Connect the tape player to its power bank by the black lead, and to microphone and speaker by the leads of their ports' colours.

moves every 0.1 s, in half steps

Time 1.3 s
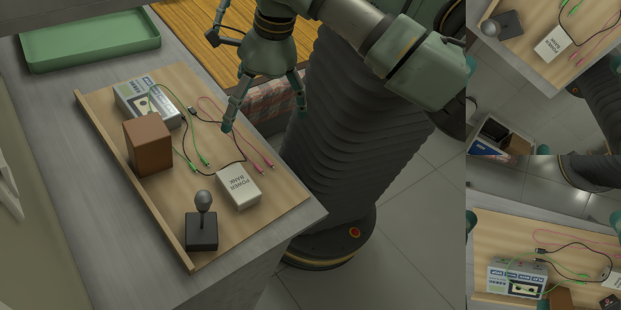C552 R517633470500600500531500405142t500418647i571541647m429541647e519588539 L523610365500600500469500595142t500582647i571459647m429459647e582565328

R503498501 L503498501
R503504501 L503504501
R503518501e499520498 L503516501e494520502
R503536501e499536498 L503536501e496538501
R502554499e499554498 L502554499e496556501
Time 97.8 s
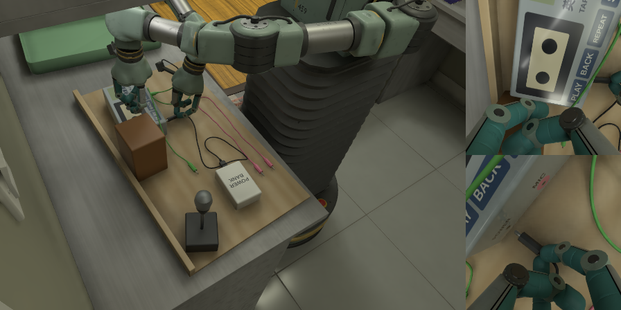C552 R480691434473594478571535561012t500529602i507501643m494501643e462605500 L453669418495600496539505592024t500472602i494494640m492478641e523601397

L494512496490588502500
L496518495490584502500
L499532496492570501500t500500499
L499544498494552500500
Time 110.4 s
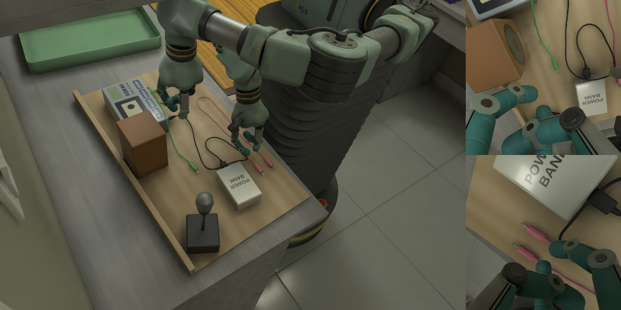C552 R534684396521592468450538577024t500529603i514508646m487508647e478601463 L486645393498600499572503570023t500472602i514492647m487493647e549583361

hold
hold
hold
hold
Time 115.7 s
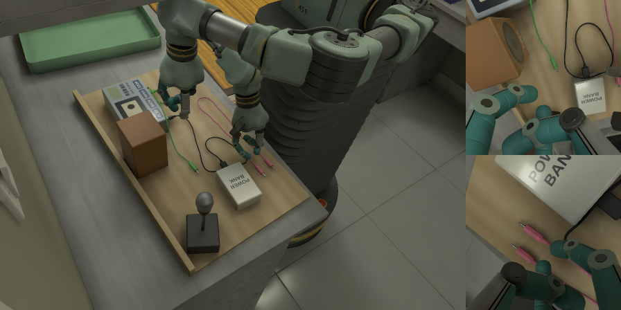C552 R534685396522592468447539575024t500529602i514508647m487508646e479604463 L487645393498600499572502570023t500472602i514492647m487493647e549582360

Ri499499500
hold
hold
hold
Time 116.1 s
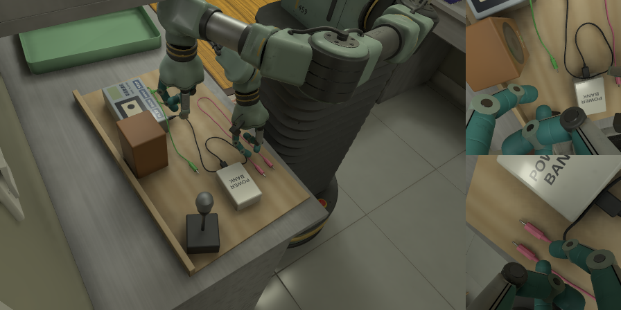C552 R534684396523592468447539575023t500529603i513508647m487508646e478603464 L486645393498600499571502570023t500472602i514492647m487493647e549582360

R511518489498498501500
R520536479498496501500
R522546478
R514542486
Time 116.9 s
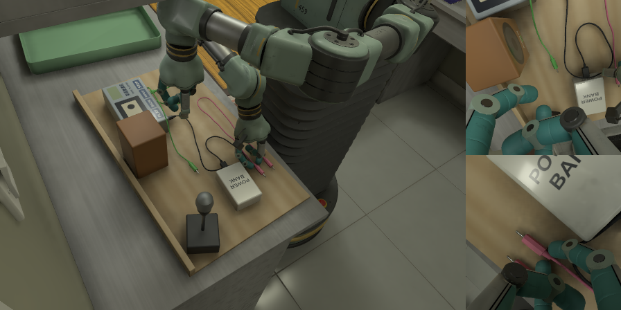C552 R537693393523592468445539574023t500529602i513507647m487507646e482609460 L486645393498600499572502570023t500472602i514492647m487493647e549582360

hold
Ri501501500m500501500
Ri501502500
Rm500502501
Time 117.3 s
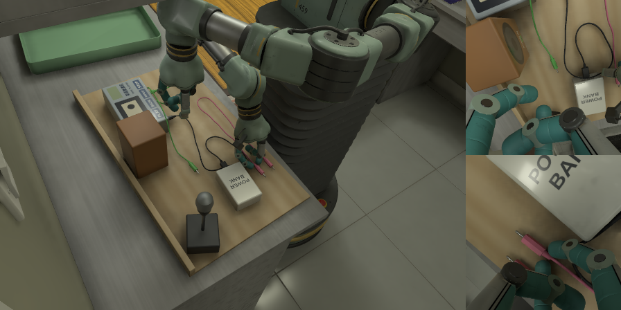C552 R537693393523592468445539574023t500529602i513507646m487507646e482609460 L486645393498600499572502570023t500472602i514492647m487493647e549582360

Ri491496498m509496498
Ri481490488m519490488
hold
Ri487493490m513494490
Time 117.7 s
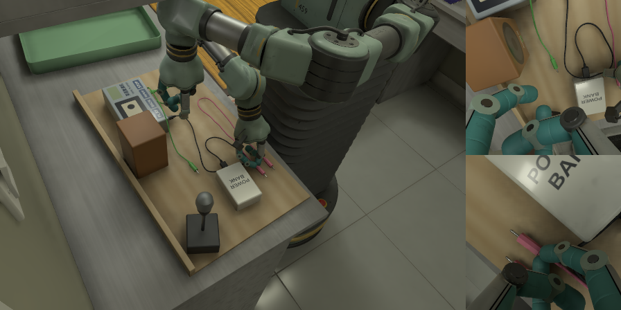C552 R537693393523592468445539574012t500529602i507500642m494500642e482609460 L486645393498600499571502570023t500472602i514492647m487493647e549582360

Ri489499493m512499493
Ri488501494m512501494
Rt500500499
hold
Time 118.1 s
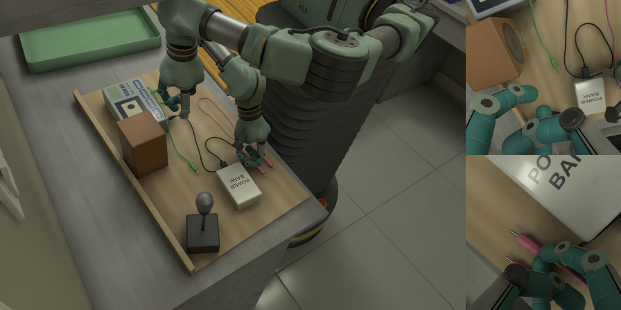C552 R537693393523592468445539574012t500529602i507501642m494501642e482610460 L487645393498600499572502570023t500472602i514492647m487493647e549582360

Ri488499494m512499494
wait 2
R494472511502506499500
R483448522504516500500
R459438542511536500500
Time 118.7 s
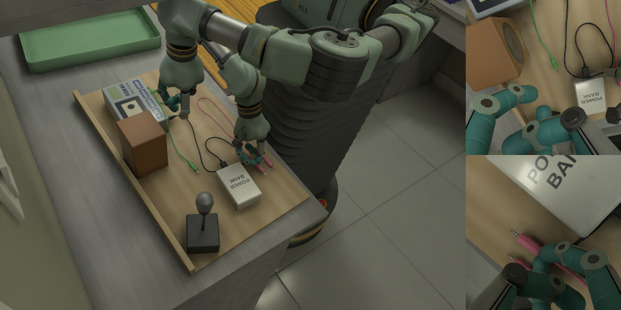C552 R536691394522592468447539576012t500529602i507501642m494501643e481607461 L486645393498600499571502570023t500472602i514492647m487493647e549582360

R437446564515554500500 L501498504
R418466585519568499500
R407480596517574500500 L500502506500496500500e493512503
R400490600515574500500 L497516525499476503500e487530505
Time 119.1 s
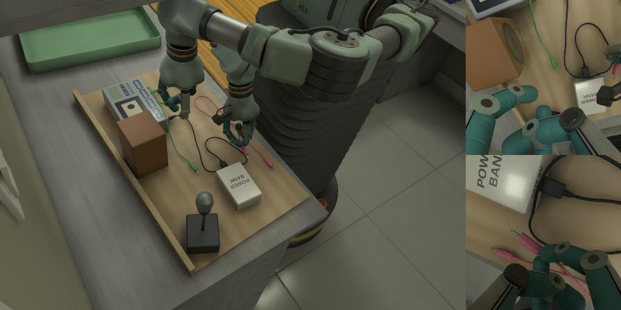C552 R525684405513595471474532591012t500529602i507501642m494501643e474601470 L487645393498600499571502570023t500472602i514492647m487493647e549582360

R398494601514574503500 L493534546500452504500e474544515
R399496603512574502500 L490550566501432508500
R399498603510576503500 L489556575502420510500
R399498603508576503500e464492603 L489560580504416509500
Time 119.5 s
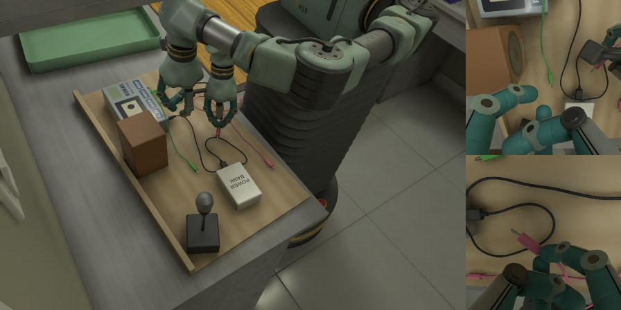C552 R508684421501597474513525596012t500529602i507501642m494501643e466600486 L485652401496600498547504588023t500472602i514492647m487493647e545590362

R399498603506576504500 L487560581504412511500
R398498601502574506500 L487562581506412510500
R398500599500576506500 L486562579506412510500
R398506595499578509500 L486562579507412512500
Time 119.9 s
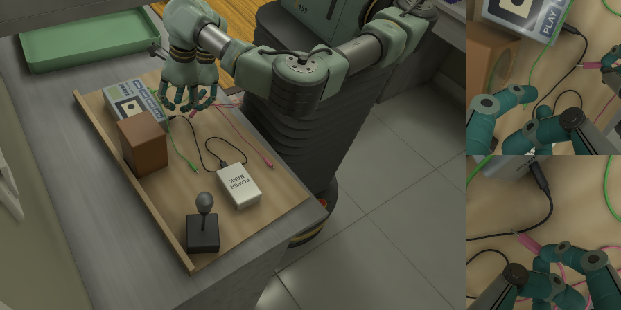C552 R493684434491597478545524586012t500529602i507501642m494501643e462599503 L483661412492600497508503600023t500472602i514492647m487493647e539600368

R403516586497578510500 L486560577509412512500e469582547
R414534565497566508500 L482556572509412512500
R431548543496552506500 L474552564511412511500
R456540520498532505500e499530520 L460542551512414513500
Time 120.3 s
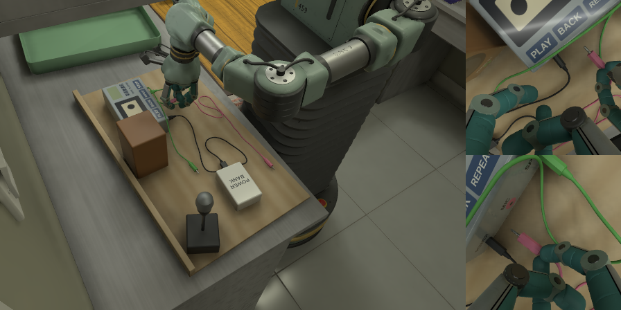C552 R477688448478596483576528559012t500529602i507501642m494501643e461604515 L479671425487599497457497590023t500472602i514492647m487493647e534611375

R478524509e501516502 L446532537512414513500
L431518521513414512500e476530553
L420510510513414512500e473514556
L412504501514414514500e469496558
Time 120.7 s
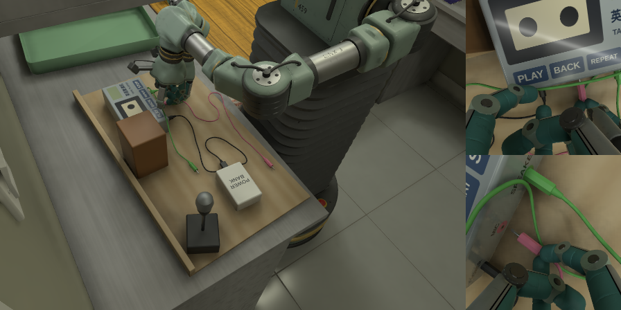C552 R473692449476596484579529553012t500529602i507501642m494501643e461605516 L469676430483598496421489561023t500472602i514492647m487493647e530617384

L406500497514414514500
L403498494516414513500
L403496494519414514500e469498577
L405498493518418512500
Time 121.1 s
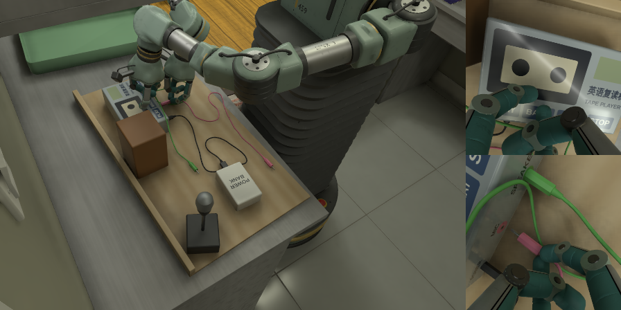C552 R473692449476596484579529554012t500529602i507501642m494501643e461605516 L453676429479598496404480518023t500472602i514492647m487493647e526617394

L413496494516424513500
L438496497513446510500
L469498497507468506500
hold
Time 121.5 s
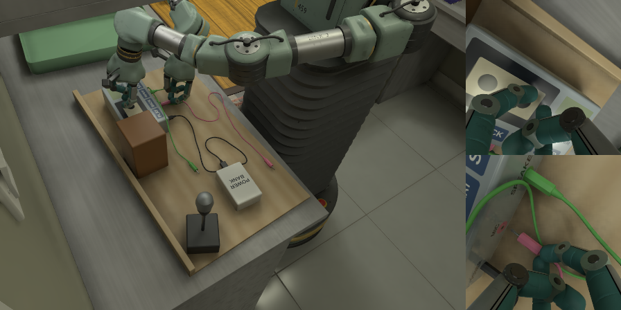C552 R473692449476596484579529554012t500529602i507501642m494501643e461605516 L441676429475597495405475483023t500472602i514492647m487493647e522616406

hold
L504496499
hold
hold
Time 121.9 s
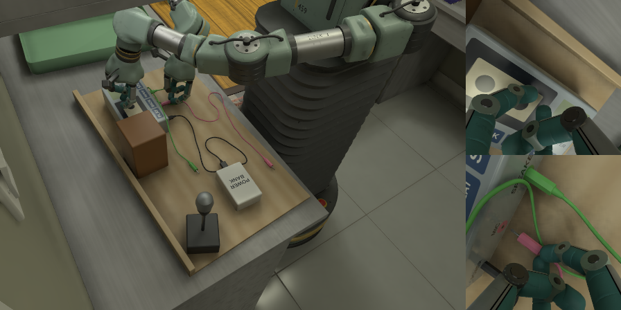C552 R473692449476596484579529554012t500529602i507501642m494501643e461605516 L441676429475597495405475481023t500472602i514492647m487493647e522616406

hold
R504498499 L506496498
L507494497
R505496496
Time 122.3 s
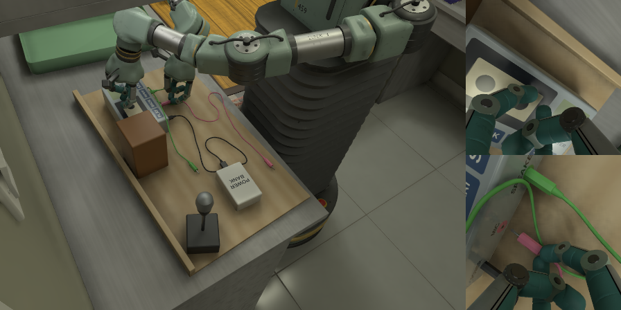C552 R473692449476596484579529554012t500529602i507501642m494501643e461605516 L441676428475597495405475481023t500472602i514492647m487493647e522616406

hold
R504496499
hold
hold
hold
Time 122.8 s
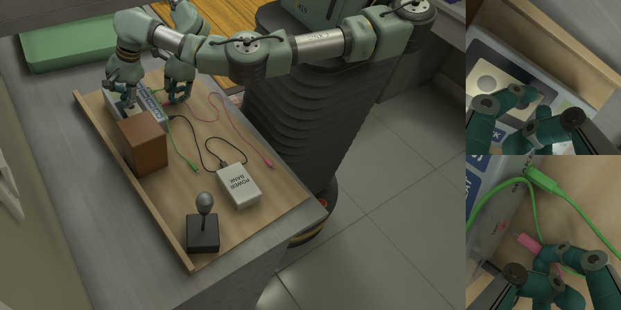C552 R474692449476596484579529554012t500529602i507501642m494501643e461605515 L441676428475597495405475481023t500472602i514492647m487493647e522616405

R502498499497498503500 L507506501
R501498497494498507500 L507516501
L510524503
R502496499498498505500 L508524503
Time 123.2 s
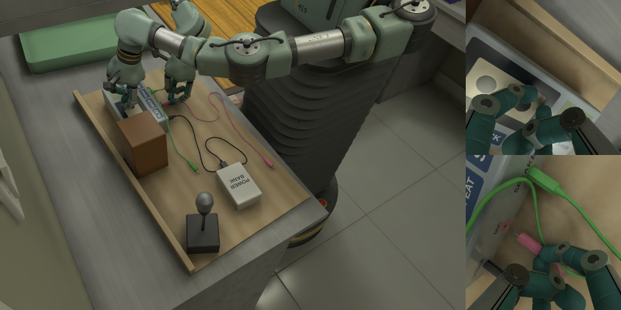C552 R473692448474595482578532554012t500529602i507501642m494501643e461606516 L442678429475597495405475481023t500472602i514492647m487493647e522617405

L507518501
Li499499500m499499500
Li499498501m499497501
Li498496502m499494502
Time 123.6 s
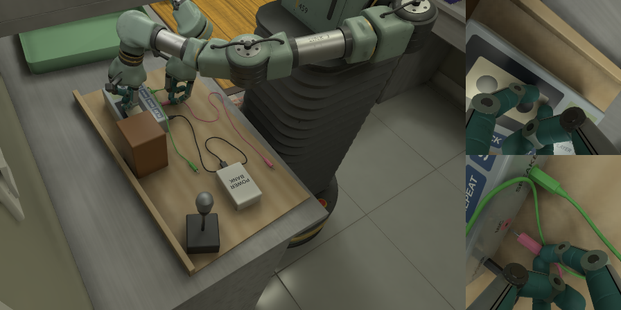C552 R473691449472594482577533554012t500529602i507501642m494501643e461606516 L442679429475597495405474481022t500472602i514494646m487495646e522618406

Li498493503m499492503
Li499492503m499490503
Li500490503m500489503
R497500497498500501500
